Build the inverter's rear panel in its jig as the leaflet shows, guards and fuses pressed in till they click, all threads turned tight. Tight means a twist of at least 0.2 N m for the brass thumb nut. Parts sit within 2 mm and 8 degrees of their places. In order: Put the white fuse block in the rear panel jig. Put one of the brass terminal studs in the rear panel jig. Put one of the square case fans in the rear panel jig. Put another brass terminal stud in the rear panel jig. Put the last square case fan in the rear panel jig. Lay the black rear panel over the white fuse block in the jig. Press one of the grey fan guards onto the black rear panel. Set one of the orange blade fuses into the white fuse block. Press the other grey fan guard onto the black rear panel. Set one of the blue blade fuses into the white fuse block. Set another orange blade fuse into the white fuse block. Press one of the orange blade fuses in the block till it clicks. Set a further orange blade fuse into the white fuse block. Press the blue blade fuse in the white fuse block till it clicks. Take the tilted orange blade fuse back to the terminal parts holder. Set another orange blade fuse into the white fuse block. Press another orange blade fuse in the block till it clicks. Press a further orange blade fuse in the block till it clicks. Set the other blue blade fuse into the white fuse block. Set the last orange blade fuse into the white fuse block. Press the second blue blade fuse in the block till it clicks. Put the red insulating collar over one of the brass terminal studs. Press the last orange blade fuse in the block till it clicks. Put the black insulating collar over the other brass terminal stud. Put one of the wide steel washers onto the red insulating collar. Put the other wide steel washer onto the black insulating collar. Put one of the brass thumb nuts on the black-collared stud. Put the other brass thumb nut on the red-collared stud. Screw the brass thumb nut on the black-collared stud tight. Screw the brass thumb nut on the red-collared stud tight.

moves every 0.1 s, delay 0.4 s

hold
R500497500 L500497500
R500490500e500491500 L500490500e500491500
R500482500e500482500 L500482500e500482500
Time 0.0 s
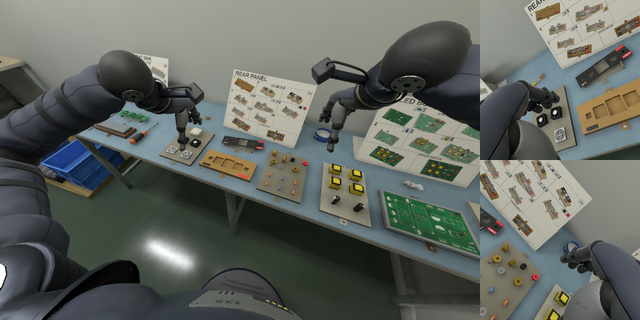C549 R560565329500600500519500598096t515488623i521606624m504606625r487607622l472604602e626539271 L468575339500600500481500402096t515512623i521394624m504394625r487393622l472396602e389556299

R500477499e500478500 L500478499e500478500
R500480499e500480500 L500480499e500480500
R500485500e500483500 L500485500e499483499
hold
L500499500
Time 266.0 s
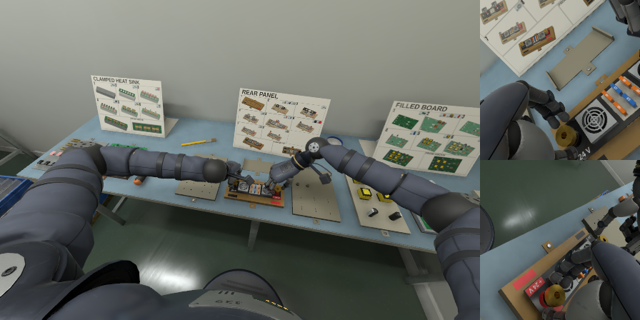C549 R542640331500600501408500461031t515523624i524569625m507570625r490540566l479539559e609579282 L497640340501600500486500401030t515476624i524430625m506431625r490460566l478460559e413578313

R500499499500451498500
R500499500500459498500e472490514
R501501500500474499500
R501500500500489499500
R501500500
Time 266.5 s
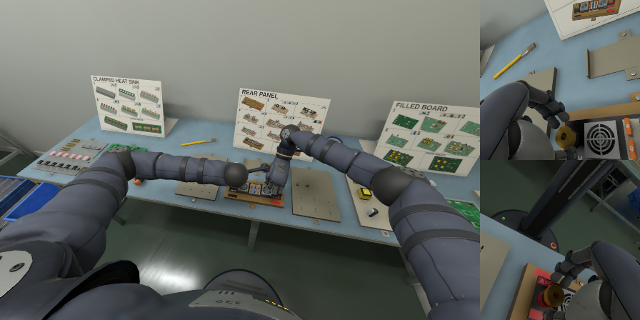C549 R542640331499600500487500401031t515523624i524569625m507570625r490540566l479539559e589575296 L498640340500600501527500404030t515476624i524430625m506431625r490460566l478460559e424583315

hold
Rt500503500i499498500m500497500 Lt500497500i500503500m500502500
R500500500500497500500t500506500i499495500m500495500 L500500500499497500500t500495500i500505500m500505500
R501500500500494500500m500495500 L500500499499494500500t499495500i500505500
R501500500500494500500t500505500i500495500m500495500 L501500499500494500500t499500500i500506500m500505500
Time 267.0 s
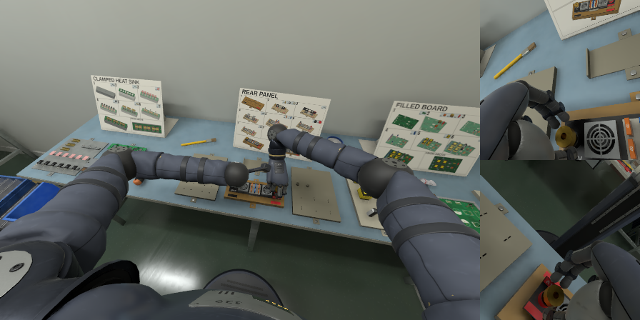C549 R542640331500600500503500400031t515523624i524569625m507570625r490540566l479539559e584573298 L497640340500600500527500404030t515476624i524430625m506431625r490460566l478460559e424583316

R500500499500498500500t500501500i501500500m500499500 L500500500501498500500t500499500i500503500m500502500
R500500499500508500500t501507498i500498499m499497499r500500499l500500499 L500500501500509500500t501493498i499502499m500502499r500500499
R500500500500520500500t502514496i499495498m499495497r500500497l500500497 L500500500500520500500t501486496i499503498m500503498r500500497l501500498
R500500500500534500500t502516495i499493498m499493497l501500497 L500500500500534500500t501485496i499505498m500504498e472482496
R500500500500545500500t502513496i499495498r500500497e530507485 L500500501500546500500t500486496i499506498m500505498r500500497l501500497
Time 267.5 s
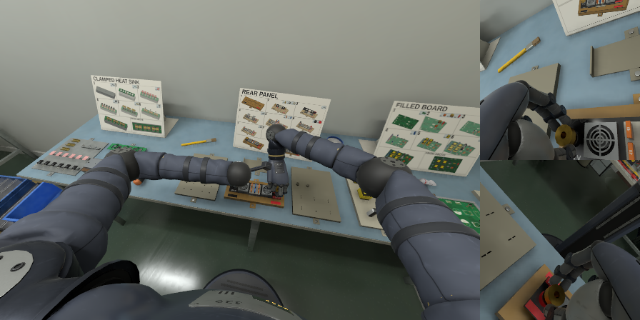C549 R542640331500600500510500400022t515527625i524564625m507564626r490540566l479539559e583573298 L498640339500600500533500406022t515474625i524437626m506436625r490460566l478460559e425584316

R500500500501551500500t501511497i499495499m500494498r500500497l501501498 L500500500500552500500t500486496i499507498m500506498r500500497
R500500500501553500500t501512497i499494499m500493498l500500498e542506476 L500500499500554499500r500500497l500500498
R500500500500550501500t501514496m500492497r500500497l500500498 L500500500500551499500r500500497l500500498
R500500500500546501500t502515496i499493498r500500497l500500498 L500500500500547499500e488467500
R500500501500540501500i499494498l500501498 L500500500499541499500r500499497l500499498
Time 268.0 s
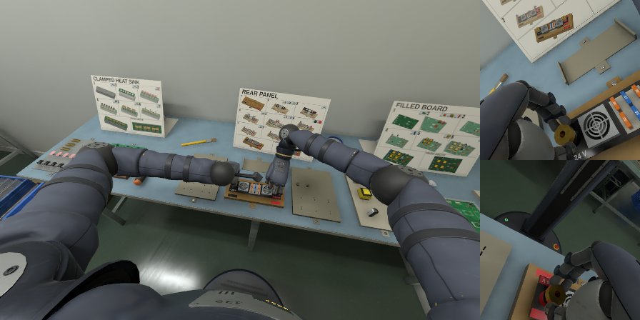C549 R542640331501600500447501415019t515530624i524564625m506564625r490540562l479539556e595577292 L498640340499600500468499405019t516470624i524437625m507436625r490460562l479460556e411575313

R500500501500533501500r500501497l500501498 L500499501499533499500
R500500500501527501500t502511497i499496499m500494498e519497484 L500499501500528499500l500499498
R500500500501525500500t501510497l500501499 L500500501500525499500
R500500500500525500500r500501499l500501499 L500500501500525500500m499506498r500499499l500499498e506497504
R500500500500527500500 L501500501500528500500e501519499
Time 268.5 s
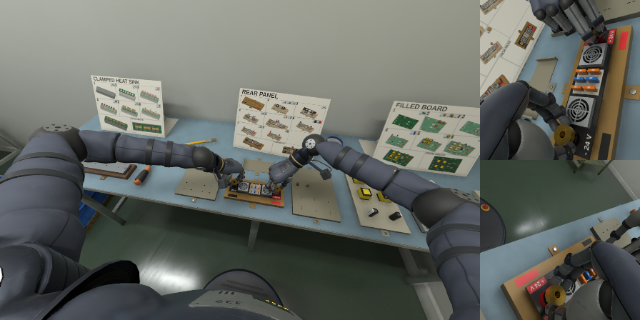C549 R542640331500600500402500478019t514530624i524563625m506564625r490540558l479540552e612579280 L498640339499600499410499457019t516470624i524437625m507436625r490459558l478459553e405559313

R501500500500529500500 L501500500500531500500e501532497
R500500500500531500500r499501499 L500500499500532499500t500486496r499499499e506535498
R500500500500534500500e508512484 L500500499500534499500
R500501500500537500500e502532478 L501500500500538500500
R501501500500540500500t502512497r500501500e494543477 L501500500500542500500
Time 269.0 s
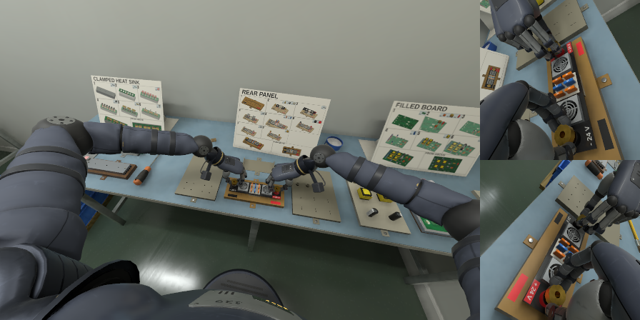C549 R542640331501600500404501527019t514529624i523563625m506564625r490542557l478541551e620576273 L498640340499600500400499505019t516470624i524437625m506436625r490459557l478458551e408562314

R501501500500545500500t503514496i499495498m500493497e488542481 L501500500500546500500
R501501500500550500500t503515496i499494498m499492497 L500500500500549500500
R501500501501552500500 L500500500500552501500
R501500501500553499500 L500500499500553501500
R501500500500554499500e460528516 L500500500501548501500e542492510
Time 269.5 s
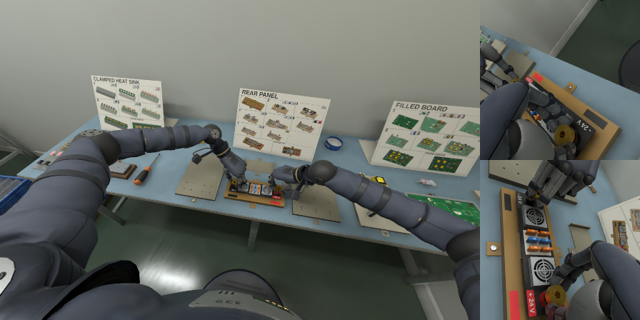C549 R542640331500600499444500583019t514529624i523563625m507564625r490543556l478542551e620591263 L498640339500600500429500570019t516470624i524437625m506436625r490458556l478458551e420570318

R500500499500553499500e457521521 L500500500501541501500t499489497i499504499m500505498r500499500
R500500499500548499500 L499500500501528501500t500496499i500502499m500502499
R500500500499541499500t502512497i499495499m500494498 L499500500500514501500t500501500i500499500m500499500r500501500
R500500499499527499500t501505499i500498500m500498499 L499500500501500501500t500502500i500498500m500498500r500501500
R500501499499514498500t500499500i500501500m500501500 L500500500501488501500t500503500i500497500m500497500
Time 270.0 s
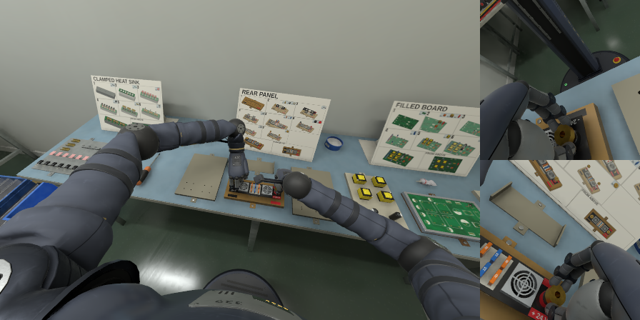C549 R542640331499600501536500593019t514529624i523563625m506564625r490543556l478542551e603606267 L498640339501600499508500600019t516470624i524437625m506436625r490458556l478458551e442569324

R500501499499500499500t500498500i500502500m500502500e500497503 L500500500500470501500t500503500i500497500m500496500e479501497
R500500499499488499500t500497500i500503500m500503500 L500500500500455500500m500497500
R500500500499471499500t500497500i500504500m500504500 L500500501500447500500r500500501l500500501
R500500500499456500500 L500500501500445500500i500498500m500499500r500500503l500502504e451501487
R500500499500448500500t500498500 L500500500500445500500t499501500r500501504l500501503
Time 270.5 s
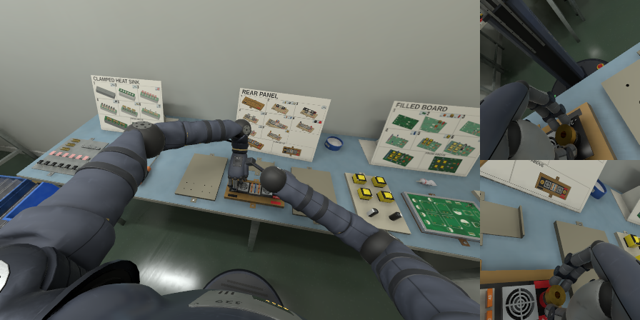C549 R542640331500600501570500572022t514527624i523564625m506565625r490543556l478542551e592610271 L498640339500600500499500600026t516474624i524434625m506433625r490458556l478458551e440569324

R501500499500446501500t500499500m500501500r500500501l500500501e546472484 L500499500501445500500r500501507l501502505e453493483
R500500499500449501500t501500500i500501500r500499502l500500503 L500499500501449499500l501500503
R500499500500454501500t501500500r500498506l500499503 L499499501501453499500r500500504l500500503e468483487
R499499500500459501500i500501500r500499504l501498505 L499500500500458499500r500500502l500500502
R500499501500464501500i500501500e515473503 L500499500500464499500r500500502e487479496
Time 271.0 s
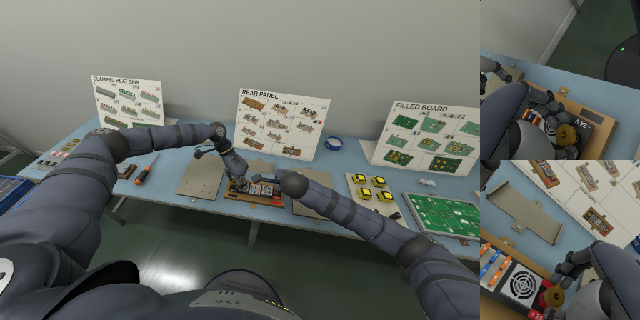C549 R542640332501600500500500600029t514524624i523568625m506569625r490543556l478542551e611600265 L498640340498600500416499554030t515475624i524431625m506431625r490459561l478460555e416569317

R500500500500468501500r500500502l500500503 L500500499500469500500e492487497
R501500500500470501500m501500500l500500502e508473511 L500500499500471500500l501500501e493500494
R500500499499470501500r500500502e505468516 L500501499500470500500
R500499501500470500500r500500502e500473517 L500500500500468500500
R500499501500469500500r500500502l501500501 L500499501501467500500
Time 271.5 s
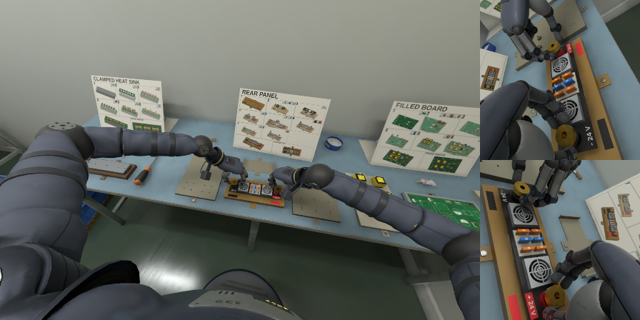C549 R542640331501600500430500571030t515524624i524569625m506569625r490541562l478540557e621587265 L498640340499600500402499479030t515476624i524431625m506431625r490459566l478460559e406560313

R500499500499466501500 L500499501501465500500
R500499500499460501500r500499501 L500500501501460500500
R500500500500455500500r500499501 L500500501500454500500
R499500500500451500500 L500500501500449500500
R499500500500448500500e464499532 L500500500501448500500e538525511
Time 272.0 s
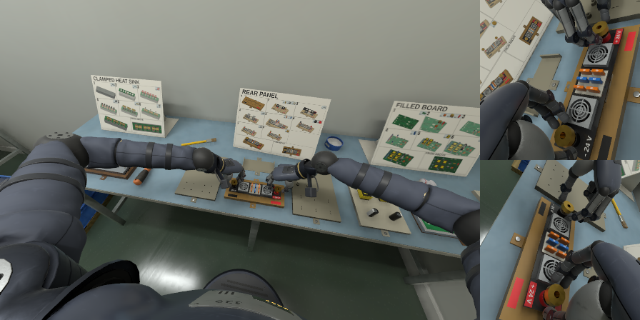C549 R542640331501600500404501527030t515524624i524569625m507569625r490541565l479540559e620577272 L498640339499600499427499432030t515476624i524431625m506431625r490459566l479460559e404569310

R500500500500446500500 L500501500501452501500
R500500500500445499500e456492532 L500500500500460501500
R500500499500445499500e457487529 L500500499499477501500
R500499500500447499500 L500500499500492501500
R500499500500453499500
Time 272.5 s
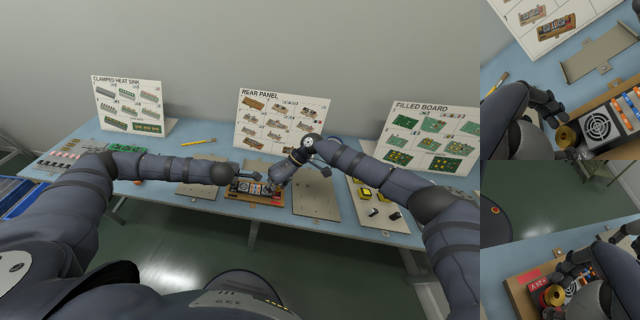C549 R542640331499600500426500433030t515524624i524569625m507569625r490540566l479540559e604578286 L498640340501600500514500401030t515476624i524431625m506431625r490459566l479460559e418582313

R500500500500461498500e474491512
R501500500500477498500
R501500500500492499500
hold
hold
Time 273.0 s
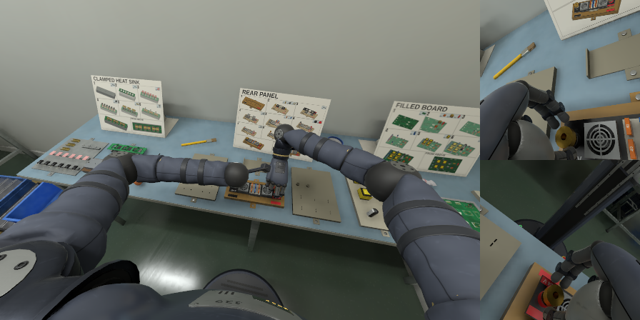C549 R542640331500600500500500400030t515524624i524569625m507569625r490540566l479540559e586573297 L498640340500600500527500404030t515476624i524431625m506431625r490459566l479460559e424585314

R500500500500496500500t500504500i500497500m500495500 L500500499499496500500t500497500i500502500m501503500
R500500500500493500500i500496500 L500500499499493500500t500496500i500508500m501504500
R500500500501495500500t500504500i500496500m500494500 L500500499500494500500t500496500i500503500m500504500
R500500500501500500500t500504500i500496500m500495500 L500500500500500500500t500496500i500504500m500504500
R501500500500510500500t500499500i500496500m500499500 L500500500500511500500t500501500i500499500m500504500
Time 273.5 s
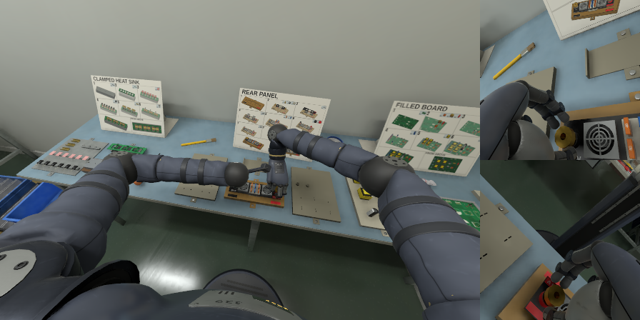C549 R542640331500600500507500400027t515526624i524568625m507567626r490540566l479540559e584572298 L498640340500600500531499405027t515474624i524432625m506432625r490459566l479460559e424586314

R500500500500522500500t500501500i500498500m500498499 L500500501500523500500t500498500i499500500m500501500e481486499
R500501500500537500500t501507498m499496498r500500499 L500500501500537500500t501492498i499503499m500502499r500500498l500500499
R500501500500547500500t501513497i499497499m499493497r500500497l500500498e532508484 L500500500500547500500t501485496i499506499m500503498r500500497l500500497
R501500500500552500500t502516496i499494498m499491497 L500500499500552500500t500489497i500505499
R500500501500552501500m500491497r500500497l501500497e541505476 L500500499500553499500t500489497i499505499m500504498r500500497l501500498e466472490
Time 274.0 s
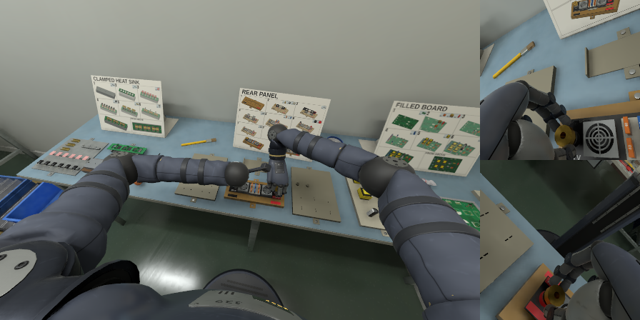C549 R542640331500600501487501401022t515527625i524563625m507564626r490540566l479540559e586573297 L498640340500600499510499401022t515473624i524435625m506436625r490459566l479460559e421584314

R500500501500548501500i499493498m500490497r500500497 L500500500500550499500t500488497i499506498m500506498r500500497l501499498
R500500500500544501500l501500498 L500500500499545499500t500487496l501499498e488468501
R500500500501539501500r500500497l500500498 L500500500499539499500r500500497l500500498
R501500500501533501500 L500499501500533499500l500500498
R500500500500528501500t501515496i499494498r500501497l500500498 L500499501500528499500e507476508
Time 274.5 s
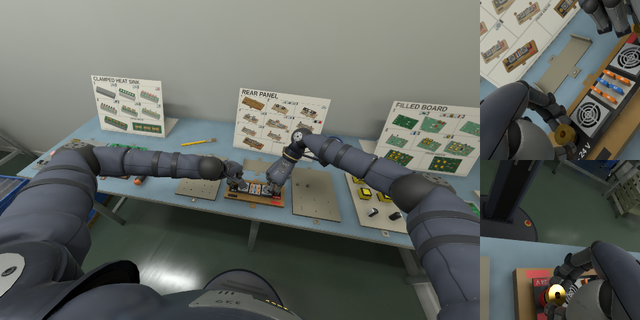C549 R542640332501600500418501443019t515529624i524563625m506564626r490540562l479540556e604577287 L498640339499600500433499426019t516470624i524436625m506436625r490460562l479460556e404571310

R500500500500526500500 L500499501500527499500t499490497m500505498r500499497l500499498
R500500500500527500500r500501498l500501498e515493487 L500500501500528500500t499492498i499504499m500504499e507500504
R500500500500529500500 L501500500500529500500t499493498l500499498e504519500
R500500500500531500500 L500500499499531500500r500499499
R500500500500532500500r499501499l500501499e511501487 L500499499499533499500t499492498
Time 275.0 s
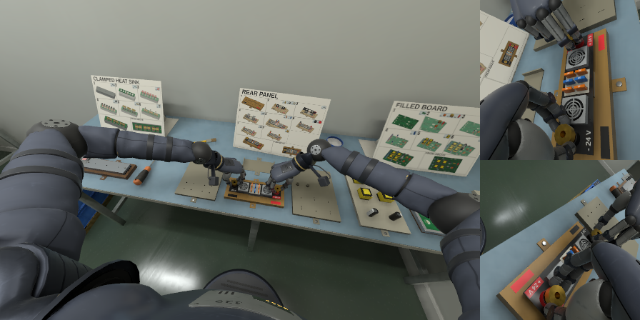C549 R542640332500600500400500499019t515529624i524562625m506563626r490541558l479540553e616577277 L498640340499600500403499477019t516470624i524436625m506436625r490459559l479459553e406558313

R500501500500534500500e507516483 L501499500500536499500t499491498r499499499
R500501500500537500500e501532480 L501500500500538500500t499492498r499499499
R500500500500541500500t501515496r500502499e494543478 L501500499500541500500t499490497m500504498
R501500500500546500500 L500500499500546500500t499489497i499505499m500505498
R501500501501550500500 L500500500500551500500t499487496i499506498m500506497e545502515
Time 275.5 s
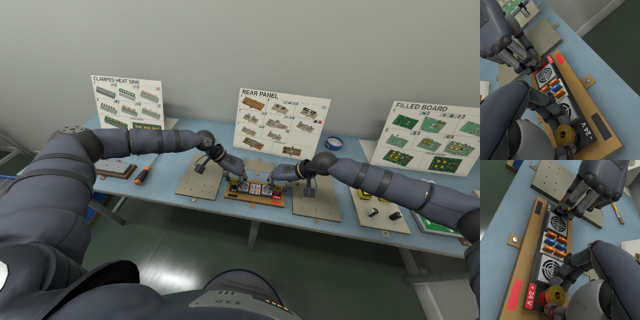C549 R542640331501600500416501554018t515529624i524562625m506563626r490542556l478541551e623577270 L498640339500600500406500535020t516471624i524436625m506436625r490458556l478458551e411566315

R501500501501552500500 L500500500500553500500
R501500500500553500500 L500499500501552500500t499486496i499508498m499507497
R501501500500554499500e458528516 L500499500501546501500e540495507
R500501500500552499500e456521520 L500499500501537501500t499491498i499505499m500505499
R500500500500546499500 L500500500500523501500t500498500i500501500m501501500
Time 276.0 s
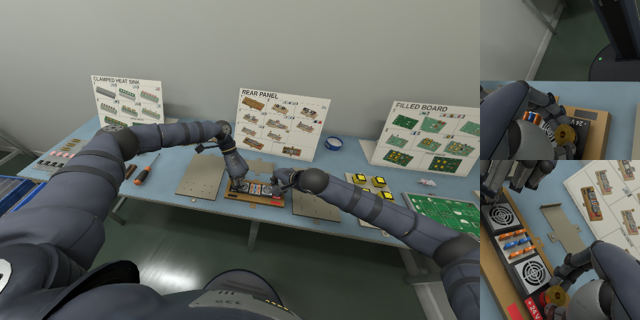C549 R542640332499600500494500600019t514529624i524562625m506563626r490543556l478542551e615596264 L498640339501600499474501597019t515470624i523436625m507436625r490457556l478458551e432569322

R500500499499537499500t501510497i499497499m500494497 L500500500500510501500t500501500i500499500m501499500
R500500499499524499500t500502500i500499500m500498500 L500500501501497501500t500502500i500497500m500497500
Rt500499500i500501500m500501500 L500500500501483501500t500503499i500496499m500496499
R500500500499496499500t500498500i500503500m500502500 L500500500500465500500e473502497
R500501500499483499500t501497500i500504500m500504500 L500500500500452500500i500499500
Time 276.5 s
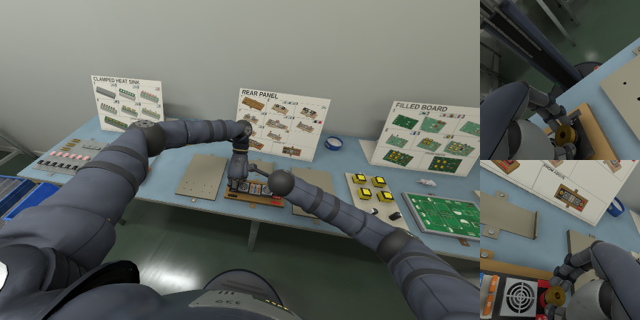C549 R542640332499600501564500576019t514529624i524562625m507563626r490543556l478542551e595607271 L498640339500600499520501598021t516472624i524436625m507436625r490457556l478458551e445568324

R500501500500466499500t501496500i500505500m500506500r500499501l500500501e534485491 L499500501500446500500t500501501i500499501m500498501r500500503l500501504
R500500500500453500500i500504500m500505499r500498504l500500503 L499500500500445500500t500501501i500499501r500501504l500501503
R501499499500447500500i500503500r500499503l500499503 L500499500500445500500r500502507l501502506e451495484
R500500498500447500500r500498506l501498505 L500499499500446500500t500501500i500499500r500501504l500501503
R500499499500451501500t500501500r500499504l500499503 L500500500501450500500r500499503l500500503
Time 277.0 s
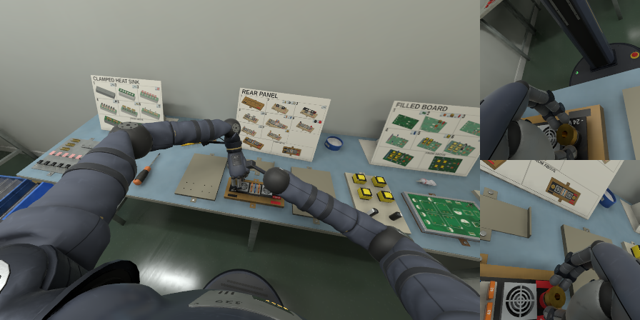C549 R542640332501600500542499591029t515523625i524567625m507569626r490543556l478542552e599605270 L498641339499600500447500585029t515475624i524432625m506431625r490458558l478459553e430569322

R499500500499455501500m500499500r500500504l500500503 L499500501501454500500r500500502l500500502e472481489
R500499501500461501500r500500502l500500502e519473500 L500500501501460499500r500500502
R500499500500467501500r500500502e515469506 L500500500500467499500
R501500500500471501500r500500502e511466511 L500500498500472499500r500500501l501500501
R500500500500473501500r500500502l501500501e506466514 L500499499500473499500r500501501e493499495
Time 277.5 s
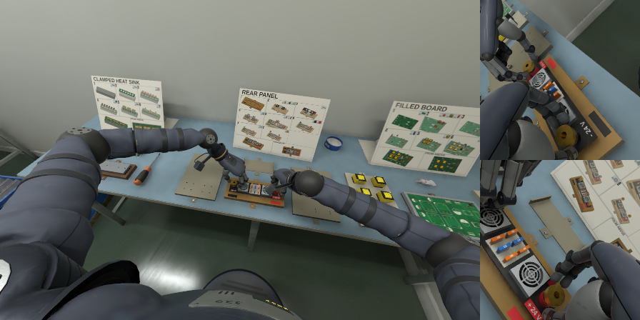C549 R542641332501600500463501593032t515523625i524569625m507570625r490541563l478540557e618592264 L498641340498600500402498517031t515476624i524431625m506431625r490458563l478460558e409564315

R500500500499473501500e502471514 L500500499500472500500
R500499500499471500500 L499500500500470500500r500501501
R500500501500470500500l500499501 L500500500500469500500
R500500500500468500500 L500500501500466500500
R500500500500462500500 L500500501501461500500
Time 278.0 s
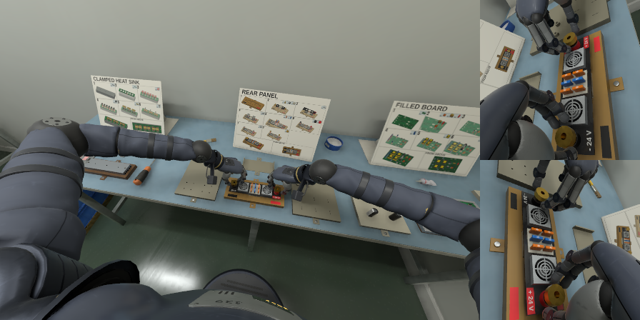C549 R542641331500600500419500559031t515524625i524569625m507570625r490541566l479540559e623576270 L498641339499600499407499463031t515476624i524431625m506431625r490460565l479461559e405560312

R500499500500457500500e479504521 L500500501501456500500
R499500500499452500500 L500500501500452501500e528524509
R499500500500448500500 L501500500500448501500
R500500500500446500500 L501500500500451501500e540522512
R500500500500446500500 L500500499500458501500
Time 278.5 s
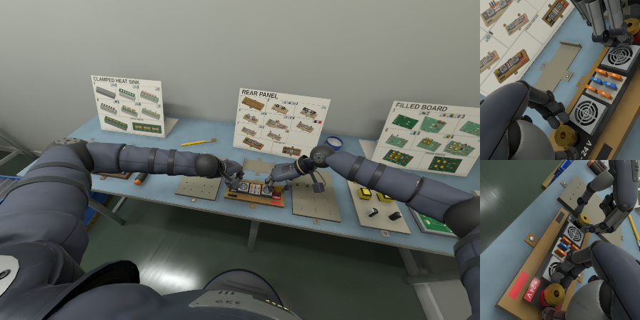C549 R542640332501600501400501498031t515524625i524569625m507570625r490541566l479539560e616576277 L498640340500600500450500413031t515476624i524431625m506431625r490460566l479460559e406573311

R500499499500446499500e456493529 L499500499500473501500
R500500499500446498500
R500500500500451498500 L500500499500498501500
R500500500500459499500e472492513 L500501499
R501500500500474499500
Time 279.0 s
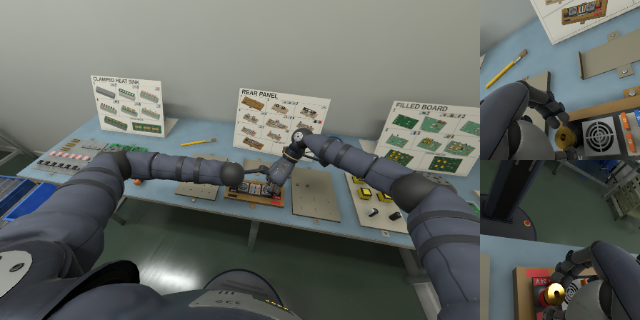C549 R542640331499600501454500411031t515524625i524569625m507570625r490541566l479539560e596575292 L497640340501600500527500404031t515476624i524431625m506431625r490460566l479460559e423583315

R502500500500489499500
hold
hold
R500500500500496499500t500503500i500499500m500498500 L500499500500496500500t500498500i500503500m500503500
R500500500500493499500t500506500i500496500m500495500 L500499500500493500500t500496500i500505500m500505500
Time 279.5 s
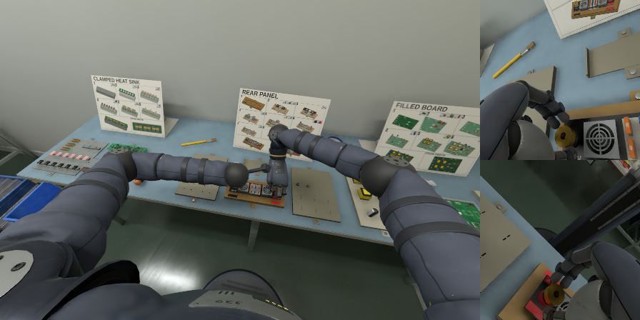C549 R542640331499600500503500400031t515524625i524569625m507570625r490541566l479539560e584572298 L498640340500600500527500404031t515476624i524431625m506431625r490460566l479460559e424584315

R500500500500495500500 L500499499500495500500t500496500i500505500m500505500
R500500499500500500500t500505500i500496500m500495500 L500500499500500500500t500496500i500505500m500505500
R500500499500510500500t500500499i500496501m500499500 L500500500500511500500t500499500i500501500m500501500
R499500500500522500500 L500500501500523500500t500493498i499502499m500502498r500500499l500500499
R500500500501537500500t500504499i500500499m500498499e522505491 L500500501500537500500t501487496i499505498m500505497r500500497l500500497e468480496
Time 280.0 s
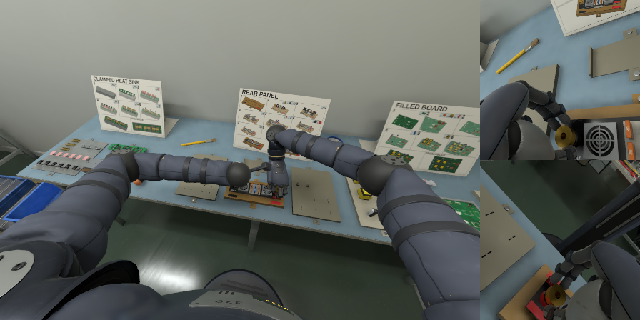C549 R542640331500600500510500400023t515528625i524566625m507566625r490541566l479539560e583572298 L498640339500600500533500406024t515474624i524435625m506435625r490460566l479460559e425585315

R500500500501547500500t501511498i499498498m499495498r500500498l500500498 L500500501500549500500t500485496i499506498
R500500500500552500500t502515497i499495498m499493498r500500497l501500497 L500500500500554500500i499507498m499507498r500500497
R500500500500552501500t503514497i499494499e541506476 L500500500500554499500r500500497l501499498e466472490
R500500500500548501500t503515496i499493498m500493498r500500497l501501497 L500500500500549499500l501499498
R500500500500543501500i499492498m500493497r500500497 L500500500500544499500m500506498r500500497l501499498e489467501
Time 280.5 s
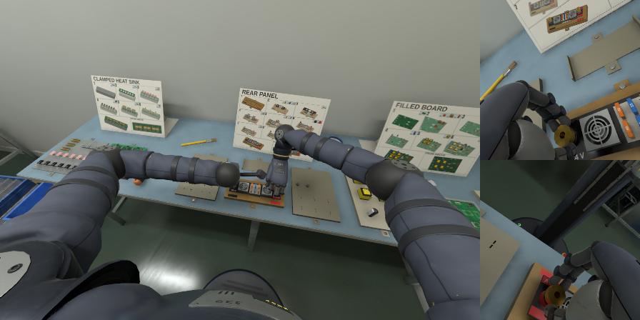C549 R542640331501600501461501408020t514529624i524564625m506564625r490541566l478539559e592574295 L498640340499600499483499402019t516471624i523437625m507436624r490460563l478460557e414577313

R500500500501538501500l501500498 L500500500499539499500t499486496r500499497l500500498
R500500500501531501500r500500497l500500498 L499499501499533499500
R500500500500526501500e519496485 L500499501500528499500r500499498l500500498
R500500500500525500500t503511497i499495498m500495498r500501497l500500498 L500500502500525499500
R500500500501525500500m500496498r500501497l500501498 L500500502500525500500e505502503
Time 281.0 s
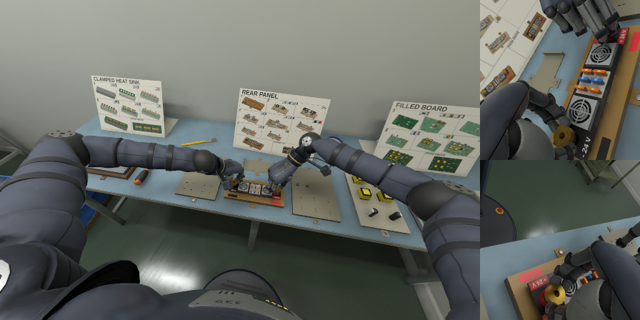C549 R542641331501600500404501473018t514530624i524564625m506563625r490541561l479539555e610577282 L498641339499600499411499454019t516471624i523438625m506437625r490460559l479459553e404562312

R500500500501528500500 L500500501500529500500r500499499l500499499
R500500500500531500500t502511497r499501498l500501499 L500500500500533500500
R500500500500533500500 L500500500500535499500
R500500500500535500500e509504487 L501500500500536499500t499486496r500499499
R499500500500536501500r500501499l500501499e504524482 L501500499500538499500
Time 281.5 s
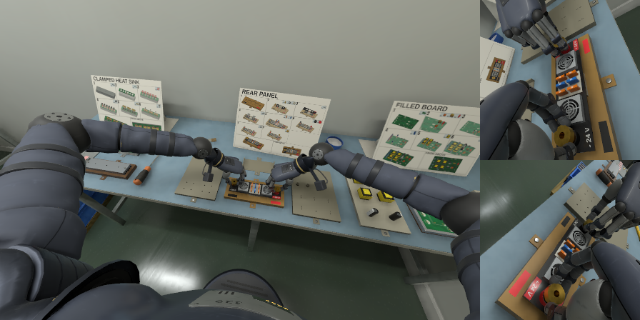C549 R542640332501600500401501517019t515530624i524564625m506563625r490541557l479540552e619574275 L498640340499600500400499497019t516471624i523438625m506437625r490459557l478459552e408558315

R499501500500538501500t502512497i499494499e498541479 L501500500500540500500
R500501500500544500500t502514496i499493498m500494498e489548481 L501500500500546501500
R501500501501551500500t502516496i498492498 L500500500500552501500
R501500501501554500500 L500500500500555500500
R501500501501554499500m499493498 L500500500500554500500e549499511
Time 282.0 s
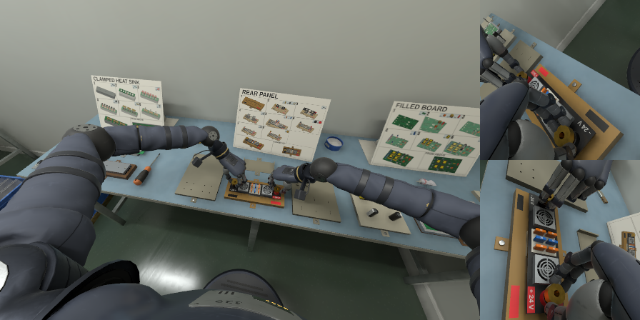C549 R542641331500600500431501572019t515530624i524564625m506563625r490543556l478542551e622582267 L498640339500600500420500560019t515471624i523438625m506437625r490458556l478458551e418566318

R500501501500554499500t503515495m499493497e461528517 L500500500500548501500
R500501501500553499500e457522521 L499500500501540501500t499490497i500504499m500505498
R501501500500548499500 L499500500501527501500t500497499i500501499m500502499
R501500500500540499500t503512497i500494498m500495498 L499500500500513501500t500501500i500499500m500499500
R500500499499526499500t501504499i500498499m500499499 L500500501500499501500t500502500i500498500m500498500
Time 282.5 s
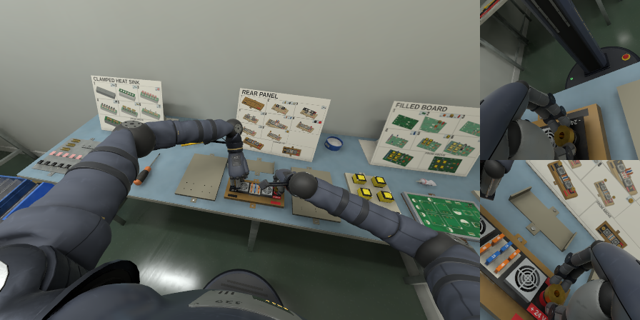C549 R542640332499600500519500598018t514530624i523564625m506563625r490543555l478542551e609600268 L498640339501600499502501600019t515471624i523438625m506437625r490458556l478458551e441567324

R500500500499513499500t500499500i500501500m500501500e487502507 L500500501501486501500t500503500i500497500m500496500
R501501500499499499500t500498500i499502500m500502500 L500500500501468501500i500497500
R501501500499487499500t500497500i499503500m500503500 L500500500500453500500e463503495
R500500500499469499500t500496500i500505500m500504500 L500500500500446500500i500498500m500498500r500500501l500500501
R500500500500454499500t500496500i500503500m500505500r500499504l500498504 L500500500500444500500i500498500m500498500r500500503l501502503e450499488
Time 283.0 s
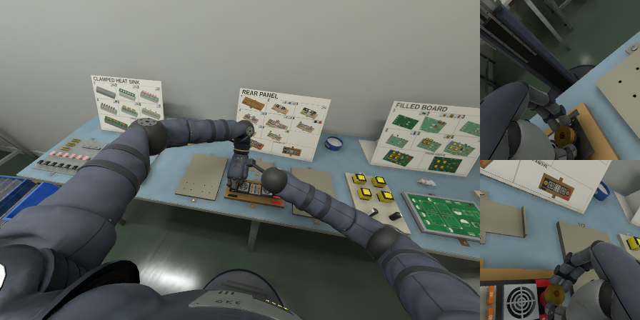C549 R542640332499600501571500571020t514529624i524565625m506564625r490543555l478542551e593607273 L498640339500600500517500599024t515474624i524435625m506434625r490458556l478458551e444567325

R501500499500447500500i501502500l500499503 L500500500500444500500i500498500r500501503l501502505
R501500498500447501500t501499500r500498507l501498505e543471484 L500499500500445500500r500502506l500501503e452493484
R500500499500450501500r500499503 L500499500500448499500l500500502
R500499500500454501500r500500502l500500502 L499500501501452499500r499500504l500500502e469481488
R500499500499461501500r500500502l500500502 L499500501501459499500i500499500r500500502
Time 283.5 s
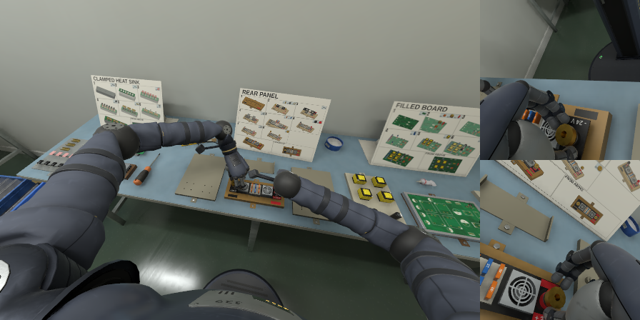C549 R542641332501600500518500598031t514523624i523569625m506569625r490542559l478540553e609599268 L498641339499600500430499571029t515475624i524432625m506431625r490458559l479460554e422567320

R500500500500469501500t500501500e512475503 L500499500501468499500r500500502l500500502
R500501500500474501500r500500502e509472509 L501499499500474500500r500500502l500500502
R500500500500475500500r500500502l501500502e506469512 L500499499500475500500
R500500500499475500500e503471513 L500500499500475500500r500500501e494499497
R500499500499474500500e499474514 L500500498500473500500e488522491
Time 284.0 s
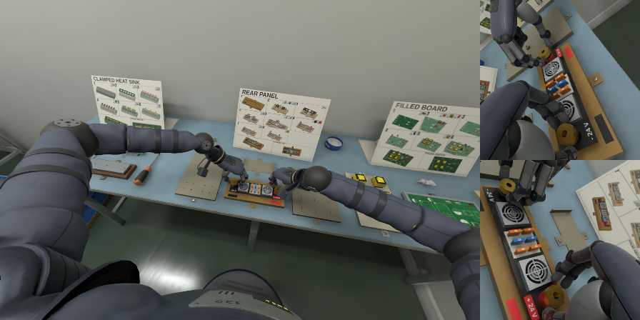C549 R542641332501600501440500580031t515524624i524570625m506570625r490541564l478539558e621585266 L498641340499600500400499494030t515476624i524430625m506430625r490460565l478460558e408559315

R500499500500472500500r500500501 L499501500500470500500l501501501
R500499500500470500500 L499499502500468500500
R500501500499466500500 L500500501500464500500
R500500500499460501500 L501500501501459500500
R500500499500455501500 L501500501501454500500
